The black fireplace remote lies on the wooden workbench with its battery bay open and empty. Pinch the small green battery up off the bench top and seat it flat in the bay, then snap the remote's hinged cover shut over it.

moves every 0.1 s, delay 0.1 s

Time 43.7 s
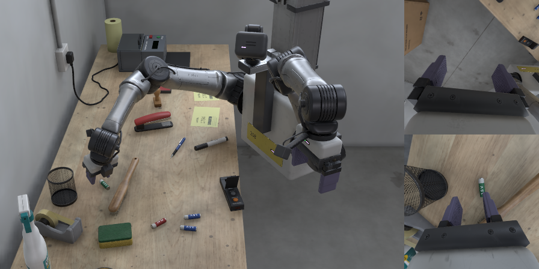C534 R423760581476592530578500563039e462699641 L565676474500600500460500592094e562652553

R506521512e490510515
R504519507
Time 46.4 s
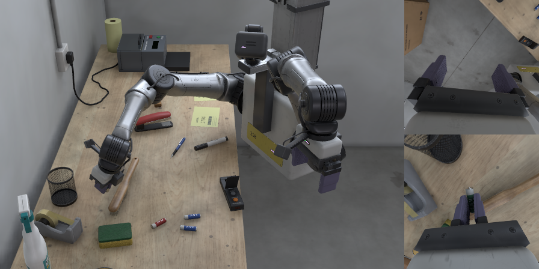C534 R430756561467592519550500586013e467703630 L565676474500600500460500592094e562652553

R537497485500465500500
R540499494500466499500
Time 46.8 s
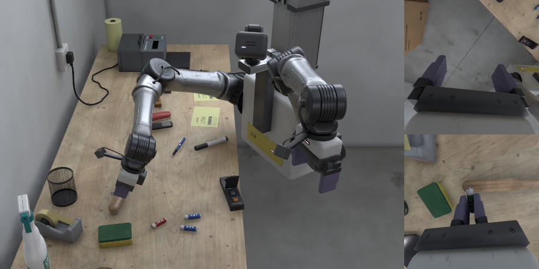C534 R446754554462592501501500600013e467698634 L565676474500600500460500592094e562652553

R549500517500466499500
R550500522501466498500
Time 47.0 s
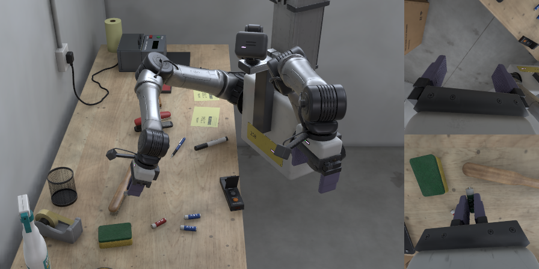C534 R455754555463592491476500597013e466694639 L565676474500600500460500592094e562652553

R551501527501466498500
R552501530501466499500
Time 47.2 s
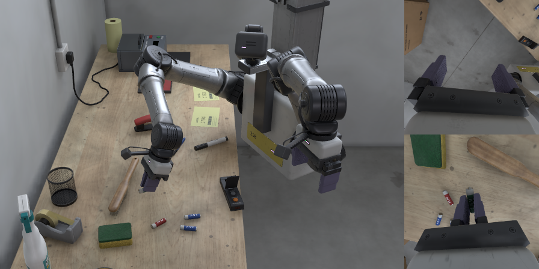C534 R466754560467593482453500588013e464692646 L565676474500600500460500592094e562652553

R554501532501466499500e494495527
R554501533501466499500e495496524
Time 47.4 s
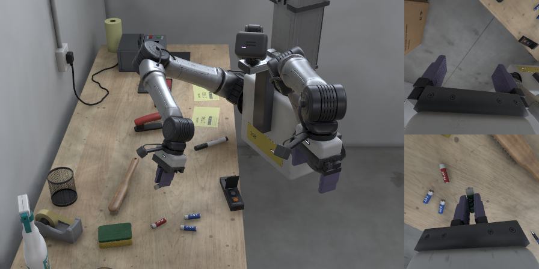C534 R477754566473593475432500573013e462691652 L565676474500600500460500592094e562652553

R555501534501466499500e495498521
R554501534501466499500e496500517
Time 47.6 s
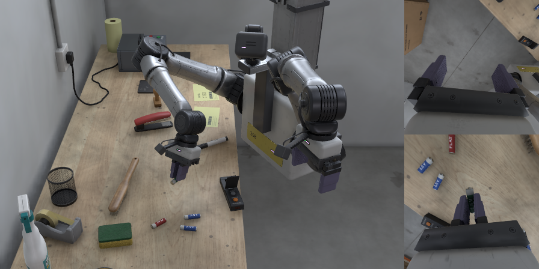C534 R488754573480593469416500554013e461689657 L565676474500600500460500592094e562652553

R555502535502466499500e496501513
R553502535502466499500e498501508
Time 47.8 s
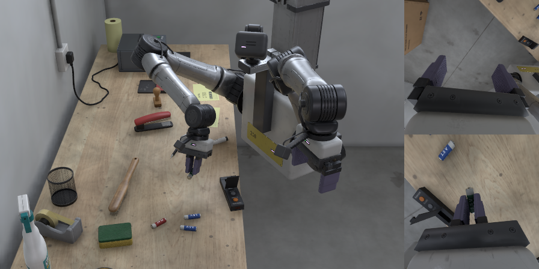C534 R500754581488593466405500532013e460689661 L565676474500600500460500592094e562652553

R548501531501470499500
R540500525501475499500
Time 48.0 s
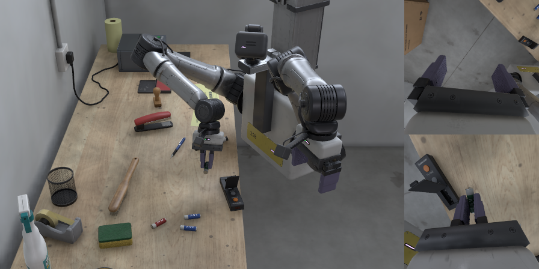C534 R511755588497594465400499507013e460689663 L565676474500600500460500592094e562652553

R526501517501484499500
R513501509501491500500
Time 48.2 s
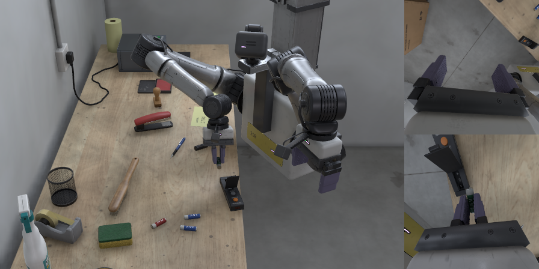C534 R520755594504594465401499488013e460689663 L565676474500600500460500592094e562652553

R506500504501496500500
R504500502500498500500
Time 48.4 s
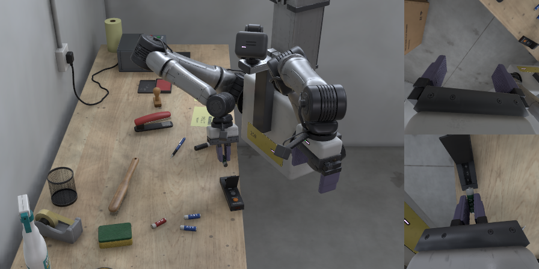C534 R523755596506594466402500481013e460689662 L565676474500600500460500592094e562652553

hold
hold
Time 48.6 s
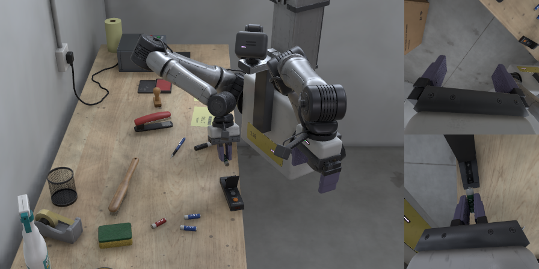C534 R524755597507594466402500479013e460689662 L565676474500600500460500592094e562652553

R500500500
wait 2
R501503492507500501500
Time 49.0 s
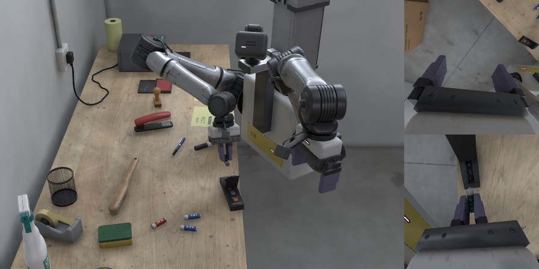C534 R524755597507594466402500479013e460690662 L565676474500600500460500592094e562652553

R503507485513500502500
R504510479517500503500
